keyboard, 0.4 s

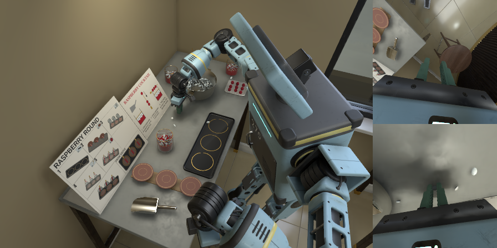R -25 1084 1099, 0 100 0, -41 0 -91, 11. L 54 787 294, 0 100 0, 21 0 -98, 27. Base. Camera 1970, 1 74 68, 100 -1 0

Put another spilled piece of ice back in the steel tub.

R> d18 r58 w40 k2 j1 x1
